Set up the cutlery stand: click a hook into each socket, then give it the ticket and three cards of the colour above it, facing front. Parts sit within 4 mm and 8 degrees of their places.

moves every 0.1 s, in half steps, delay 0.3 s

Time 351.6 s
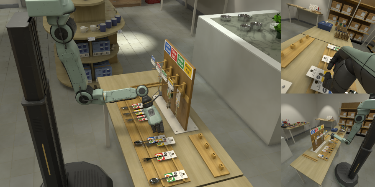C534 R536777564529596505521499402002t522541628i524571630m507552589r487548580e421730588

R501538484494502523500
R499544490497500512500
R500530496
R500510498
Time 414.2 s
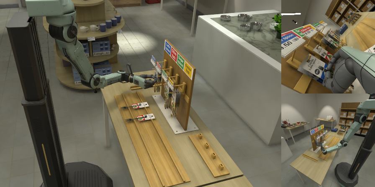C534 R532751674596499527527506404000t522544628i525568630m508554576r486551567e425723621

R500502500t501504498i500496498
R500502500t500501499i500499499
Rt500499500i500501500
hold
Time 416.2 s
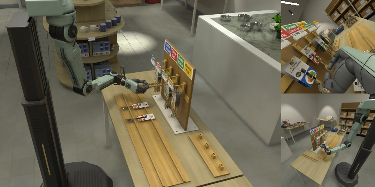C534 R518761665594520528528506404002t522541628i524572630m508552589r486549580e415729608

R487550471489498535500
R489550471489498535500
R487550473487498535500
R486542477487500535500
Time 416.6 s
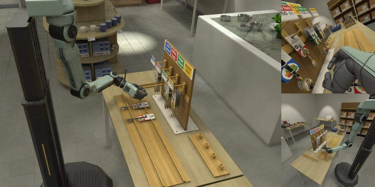C534 R514773659584546527528504404002t522541628i524572630m508552589r486549580e412730602

R486530481487500535500
R485518489487500535500
R484508496487500535500
R482500500489500535500
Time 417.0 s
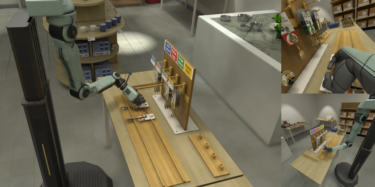C534 R511784653569569522528503404002t522541628i524572630m508552589r486549580e412730600

R482496500489502535500
R482494502487502535500
R482494502487502535500
R482496502487502535500
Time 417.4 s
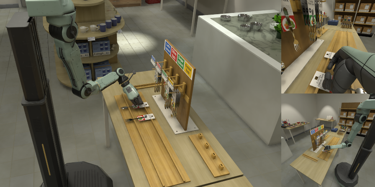C534 R506786652548587515527501404002t522541628i524572630m508552589r486549580e414730603

R484498501487502535500
R484498501487502535500
R482502502489502533500
R488518501492500525500
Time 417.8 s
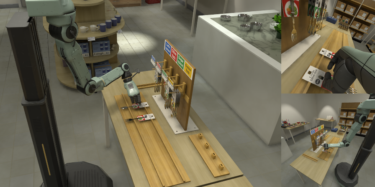C534 R500786651523597505526499403002t522541628i524572630m508552589r486549580e420728609

R494532501495500514500
R498522500
hold
R500500498
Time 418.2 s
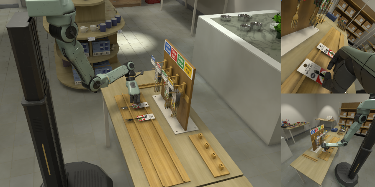C534 R496789651502600498526497403002t522541628i524572630m508552589r486549580e427725616

hold
R500500500
hold
R500510502
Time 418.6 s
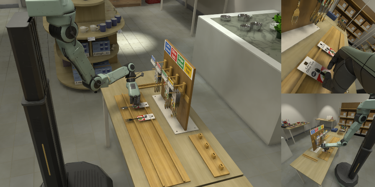C534 R496791651501600497526497403002t522541628i524572630m508552589r486549580e428724617

R502526502
R502530500
R500522500
R500512500t500503500i500497500
R500506500t500505500i501495500
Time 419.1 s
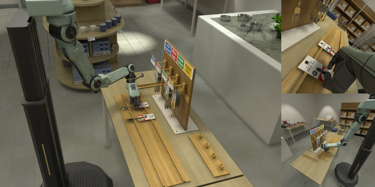C534 R496793651501600497526497403002t522541628i524572630m508552589r486549580e429724617

R500504500
Rt500499500i500496500
Rt500499500i499500500
Rt500502499i500498499m500500499r500500498
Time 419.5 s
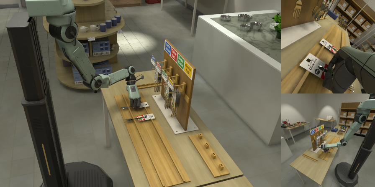C534 R497797651501600497525497403000t522543628i524569630m508552589r486549580e429723618

Rt501505498i501497498m500500496r500500496
Rt501506498i501496498
Ri501495498m500500496r500500496
Rm500500496r500500497
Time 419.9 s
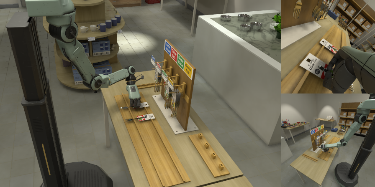C534 R497797651501600498525497403000t522543628i525568630m508552589r486549580e429724618

R500500500m500500496r500500497
R500494500m500500496r500501497
R500474498500502498500
R502446498502502496500t501506497m500500496r500501497
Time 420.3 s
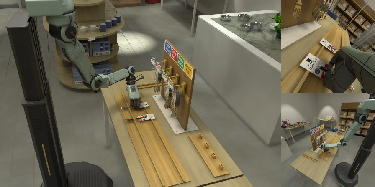C534 R496797651501600498525497403000t522544628i525568630m508552583r486549574e429724618

R506438497505500487500
R511450493508500475500i501494497m500501497r500501497
R513462491509500467500
R515466491509500463500
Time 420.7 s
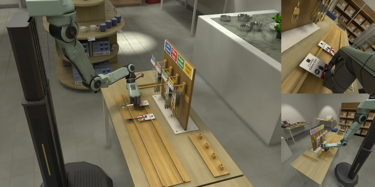C534 R497790651503600498525498403000t522544629i525567630m508552579r486550571e428724616

R515468491511502463500
R515470493511502463500
R517472492511500463500
R517472492511500463500
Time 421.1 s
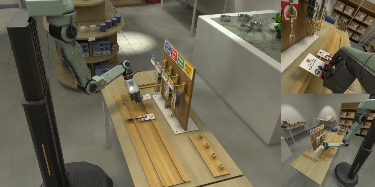C534 R501781650525597505524499403000t522544629i525567630m508553576r486551568e421728609

R515472493510500461500
R515472493510502461500
R517472490511502463500
R519472492511500463500
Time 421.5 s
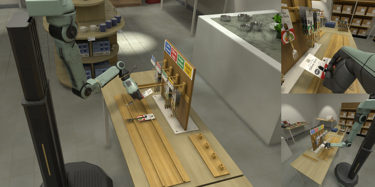C534 R506773649550585513524501403000t522544629i525567630m508553576r486551568e414730602

R517474492513500463500
R517474492513500463500
R519474492511500463500
R520474494511502463500
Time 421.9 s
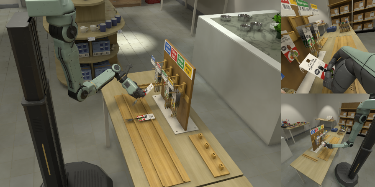C534 R511766647573566519523502403000t522544629i525567630m508553576r486551568e409731596

R519476492511502463500
R519474492510500461500
R520474494511500463500
R522474494511500463500
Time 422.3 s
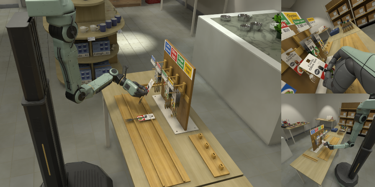C534 R516759646588541523524504403000t522544629i525567630m508553576r486551568e407731592

R528478495511502467500
R534484501508502475500
R535488507504500484500
R531496505
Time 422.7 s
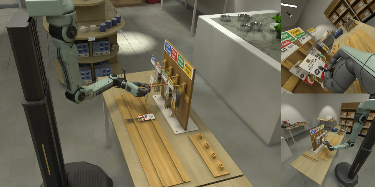C534 R521752645596513526525505403000t522544629i525567630m508553576r486551568e407731593

R518498504
R506498501
hold
R500500500
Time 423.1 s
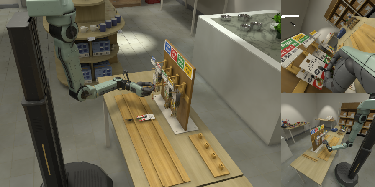C534 R528749646597499526526506404000t522544629i525567630m508553576r486551568e412731597

hold
R504500500
R508500501502496498500
R516500504502494498500
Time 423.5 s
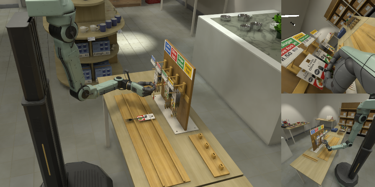C534 R529749646597499526526506404000t522544629i525567630m508553576r486551568e412731598

R525504506502494498500
R535504509500494498500
R541504512
R541506512
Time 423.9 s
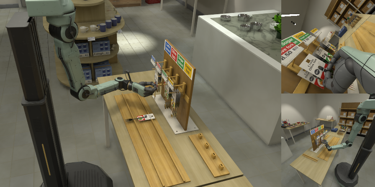C534 R531749647596498528528507404000t522544629i525567630m508553576r486551568e413730598

R539506510
R529504509
R516502504
hold
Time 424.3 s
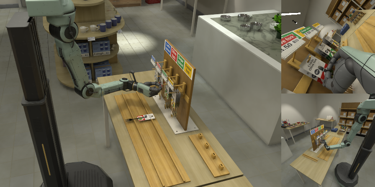C534 R540750649595497530530506405000t522544629i525567630m508553576r486551568e418729603

R502500500
hold
hold
hold
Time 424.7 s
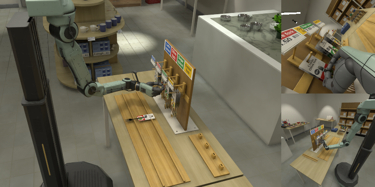C534 R544751650595497530530506405000t522544629i525567630m508553576r486551568e422728606

hold
R498502498t501505498i501496498m500501500r500501499
Rt500502499i500499499m500501500r500500499
Rt500499500i500501500m500499500r500499500
Rm500499500r500499501
Rt500498500i500501500r500500501
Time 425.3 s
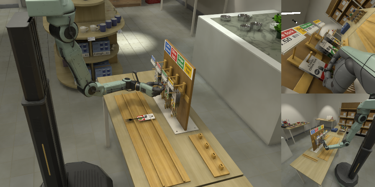C534 R544751650595497530530506405000t522544629i525567630m508553576r486551568e422728606

Rt500497500i499503500m500499505r500499504
Rt500498500i499503500m500499508r500499506
Rm500500510r500498508
R498500500m500500508r500499507
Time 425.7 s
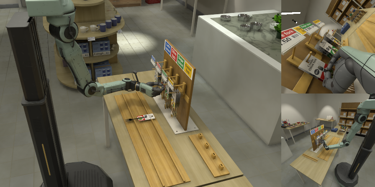C534 R544751650595497530530506405000t522543629i525568630m508553576r486551568e422728606

R488500497m500500503
R475500492m499500503r500500503
R456500484500500502500
R444502479499500506500m500501502
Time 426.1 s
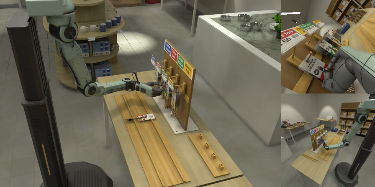C534 R543751650595497530530506405002t522541629i524571630m508552587r486548577e422728606

R448510477495500514500
R462514477492500523500
R472518479491500529500
R478520478489500533500
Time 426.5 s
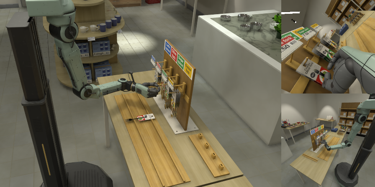C534 R535752647595500530530507405002t522541629i524572630m508552589r486548580e415730599

R482522478487500535500
R482522476487500535500
R482522478489500535500
R482522478489500535500
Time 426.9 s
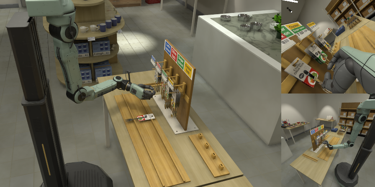C534 R527756642593522530529506404002t522541629i524572630m508553590r486548580e407731592

R482522478487500535500
R484522477487500535500
R484522477487500535500
R484524477487502535500
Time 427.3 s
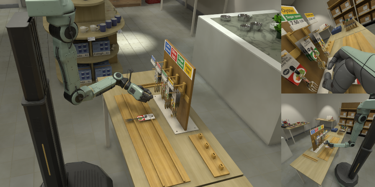C534 R523763637583549526528505404002t522541629i524572630m508553590r486548580e405731589

R484524479487502535500
R484524479487500535500
R486524479489500535500
R486524477489500535500
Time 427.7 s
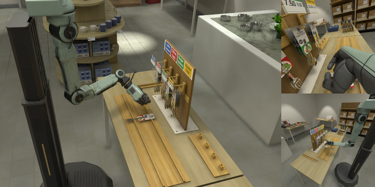C534 R518769631567571520526503404002t522541629i524572630m508553590r486548580e406731590

R486524477487500535500
R486524479487502535500
R484526479487502535500
R486526477487500535500
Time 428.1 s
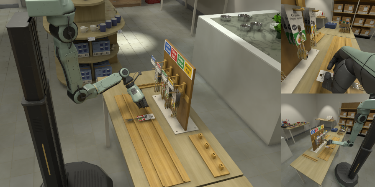C534 R514775626545588513526501403002t522541629i524572630m508553590r486548580e410731593

R486528477489500537500
R486528479489500535500
R491536485492500523500
R495544490495500513500
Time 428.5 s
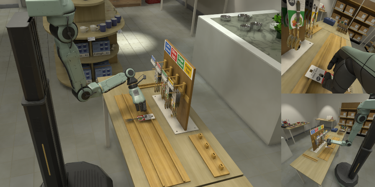C534 R509781621520598504525498403002t522541629i524572630m508553590r486548580e416730597

R498528496
hold
R500500500500500500500
hold
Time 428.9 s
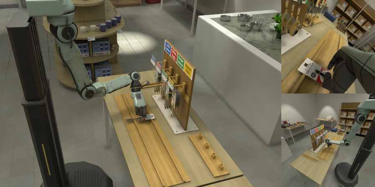C534 R506790617502600498526497403002t522541629i524572630m508553590r486548580e422729600

R500504500
R500518502
R500530502500502500500
R500526500
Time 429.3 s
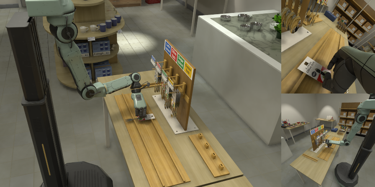C534 R506791617501600498526497403002t522541629i524572630m508553590r486548580e422729600

R500516500t500502500i500499500
R500508500t500505500i500495500
R500504500
Rt500504500i500495500
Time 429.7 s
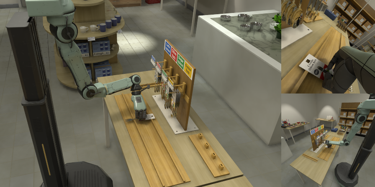C534 R506796617501600497525497403002t522541629i524572630m508553590r486548580e423729600

Rt500499500i500501500
Rt500501499i500498499m500500499r500500499
Rt501503498i501496498m500500496r500500497
Rt501505498i501495498r500500496
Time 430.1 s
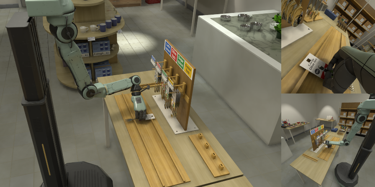C534 R506796617501600498525497403000t522544629i525568630m508553590r486548580e423729600

Rm500500496
Ri501495498m500500496r500500497
R500502500m500500496r500500497
R500496500m500500496r500500497
R500486500m500500496r500501497
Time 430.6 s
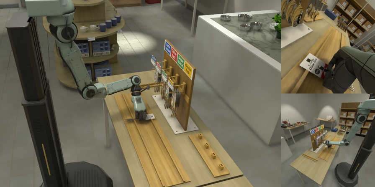C534 R506797617501600498525497403000t522544628i525568630m508553585r486548576e423729600

R502460502502500496500t501506497i501495497m500500496r500501497
R502438504503500492500
R503442510504500482500m500501497r500501497
R506456518507500471500
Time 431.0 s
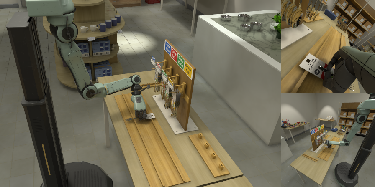C534 R506794617501600498525498403000t522543629i525567630m508553579r486549572e423729600

R506464520511500465500
R508468521513500463500r500502499
R508470519511500463500
R508470519511500463500
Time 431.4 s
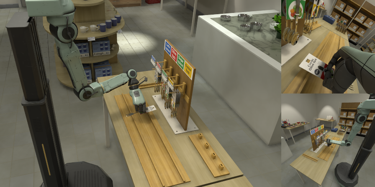C534 R508782620518598503525498403000t522544629i525567630m508554576r486550568e418730598

R508472521513502463500
R508472521513502463500
R510472521511500463500
R510472521511500463500
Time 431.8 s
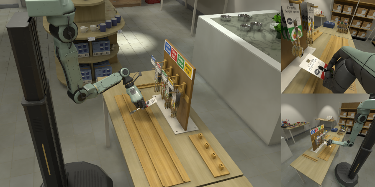C534 R511775625545589511524500403000t522544629i525567630m508554576r486552568e410731593

R510474521513500463500
R510474521513500463500
R510474521511500463500
R510474521511500463500
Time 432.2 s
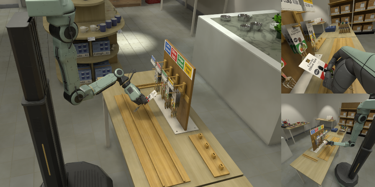C534 R514768630568571518524502403000t522544629i525567630m508554576r486552568e405731589

R510474521511500463500
R512474521511500463500
R512474523513500463500
R512474523513500463500
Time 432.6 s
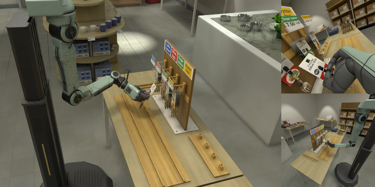C534 R517761635585547523524504403000t522544629i525567630m508554576r486552568e403731587

R514476523511500463500
R516476523511500463500
R524480520509500471500
R532486519508500479500
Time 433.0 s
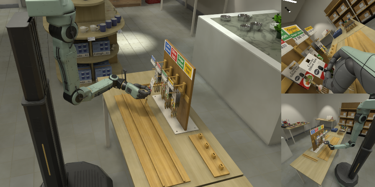C534 R520754640595520526526505403000t522544629i525567630m508554576r486552568e404731589

R532492515
R525496510502500496500
R514498503
hold
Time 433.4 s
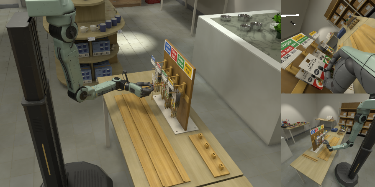C534 R526749645596499527527506404000t522544629i525567630m508554576r486552568e410731595

hold
hold
R506502501500494502500
R516502502500488504500
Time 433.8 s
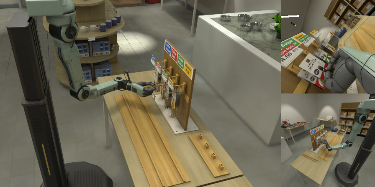C534 R529749646596497527527506404000t522544629i525567630m508554576r486552568e412731598

R526504504500490502500
R533506507500494502500
R535508511
R535506511
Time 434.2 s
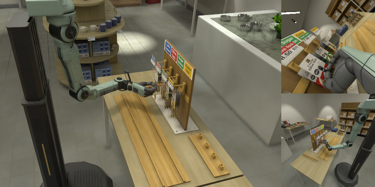C534 R531749647595499532532507405000t522544629i525567630m508554576r486552568e411731597

R525504508
R510502503
R502502500
hold
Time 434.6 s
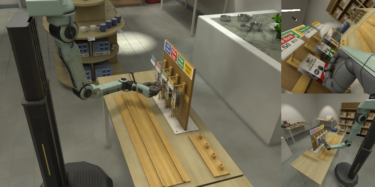C534 R539751649594499533533507406000t522544629i525567630m508554576r486552568e416730600

hold
hold
R502500498500498498500t501505498i500496499
Rt500502499i500499499
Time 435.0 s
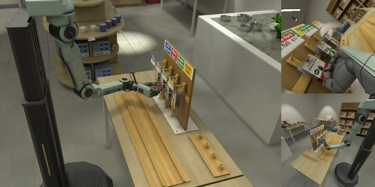C534 R540751649594500533533507406000t522544629i525567630m508554576r486552568e417730601

Rt500499500i500501500
hold
Rt500498500i500501500
Rt500498500i499503500m500499505r500498504
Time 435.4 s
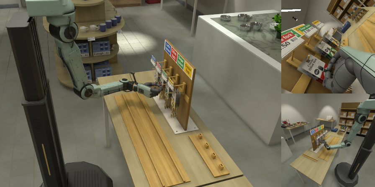C534 R540751649594499534534507406000t522544629i525567630m508554576r486552568e417730601

Ri499503500m500499507r500497508
Ri499503500m500500507r500497508
R498500500m500500507r500499506
R486500497m500500506r500499504
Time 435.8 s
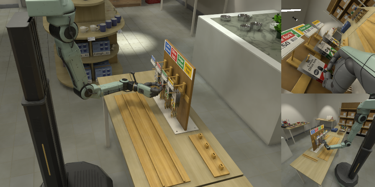C534 R540751649594499534534507406001t522542629i525570630m508553579r486551570e417730601

R469500491t500498500i500501500m500499504r500500503
R446498483t500495500i499505500m499500502
R426492477500500500500t500492500i499508500m499500502r500500501
R413484474t500490502i499510500m500500501
